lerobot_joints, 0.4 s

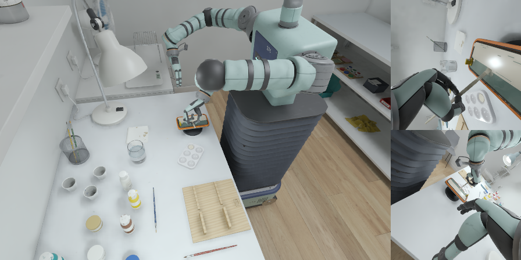R joints 40 73 -40 109 127 -74 -38, 417 -247 126, 0 0 -100, -1 100 0, 81, tips 13 -16 101, 18 94 102, 3 95 103. L joints 102 18 -111 111 102 -124 152, 400 72 98, -1 59 -81, -100 0 1, 0, tips 14 -30 90, 16 -45 91, 5 -38 54. Torso joints 228. Base. Camera 546 694 756, -17 -66 -73, -98 21 4
{"right_j1.pos": 39.8, "right_j2.pos": 73.3, "right_j3.pos": -39.9, "right_j4.pos": 109.0, "right_j5.pos": 127.0, "right_j6.pos": -74.2, "right_j7.pos": -38.2, "right_grip.pos": 100, "right_thumb_x.pos": 12.5, "right_thumb_y.pos": -15.8, "right_thumb_z.pos": 100.8, "right_index_x.pos": 17.7, "right_index_y.pos": 94.0, "right_index_z.pos": 101.8, "right_middle_x.pos": 3.3, "right_middle_y.pos": 94.5, "right_middle_z.pos": 102.9, "left_j1.pos": 102.4, "left_j2.pos": 18.3, "left_j3.pos": -110.7, "left_j4.pos": 111.2, "left_j5.pos": 102.1, "left_j6.pos": -123.5, "left_j7.pos": 151.6, "left_grip.pos": 0, "left_thumb_x.pos": 14.3, "left_thumb_y.pos": -30.1, "left_thumb_z.pos": 90.2, "left_index_x.pos": 16.0, "left_index_y.pos": -44.6, "left_index_z.pos": 91.4, "left_middle_x.pos": 5.3, "left_middle_y.pos": -37.6, "left_middle_z.pos": 54.1, "t1.pos": 228.0, "forward.pos": 0.0, "left.pos": 0.0, "turn_left.pos": 0.0}

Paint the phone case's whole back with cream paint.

{"right_j1.pos": 39.7, "right_j2.pos": 73.6, "right_j3.pos": -39.8, "right_j4.pos": 109.2, "right_j5.pos": 127.1, "right_j6.pos": -74.1, "right_j7.pos": -38.2, "right_grip.pos": 100, "right_thumb_x.pos": 12.6, "right_thumb_y.pos": -15.8, "right_thumb_z.pos": 100.8, "right_index_x.pos": 17.6, "right_index_y.pos": 94.8, "right_index_z.pos": 101.8, "right_middle_x.pos": 3.3, "right_middle_y.pos": 94.7, "right_middle_z.pos": 102.9, "left_j1.pos": 99.1, "left_j2.pos": 21.7, "left_j3.pos": -107.6, "left_j4.pos": 104.4, "left_j5.pos": 95.5, "left_j6.pos": -121.1, "left_j7.pos": 140.4, "left_grip.pos": 0, "left_thumb_x.pos": 14.5, "left_thumb_y.pos": -33.3, "left_thumb_z.pos": 88.8, "left_index_x.pos": 16.6, "left_index_y.pos": -41.3, "left_index_z.pos": 89.2, "left_middle_x.pos": 5.3, "left_middle_y.pos": -37.7, "left_middle_z.pos": 54.1, "t1.pos": 227.4, "forward.pos": 0.0, "left.pos": 0.0, "turn_left.pos": 0.0}
